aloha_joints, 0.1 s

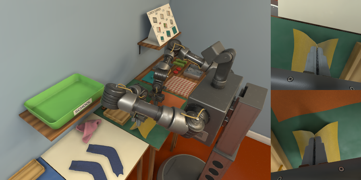R joints 108 -1 -113 112 -62 8 109, 413 -12 92, 1 0 -100, -100 -5 -1, 2. L joints 113 29 -123 132 -61 1 -80, 403 215 92, 1 -1 -100, 100 5 1, 2. Torso joints 687. Base. Camera -58 823 991, 49 -61 -62, -78 -62 -1
[1.964, 0.512, -2.142, 2.303, -1.069, 0.010, -1.397, 0.02, 1.893, -0.021, -1.971, 1.958, -1.080, 0.142, 1.905, 0.02, 0.687, 0.000, 0.000, 0.000]

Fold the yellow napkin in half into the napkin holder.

[2.089, 0.512, -2.116, 2.261, -1.088, 0.113, -1.418, 0.00, 2.002, 0.005, -1.941, 1.927, -1.103, 0.209, 1.860, 0.00, 0.687, 0.000, 0.000, 0.000]
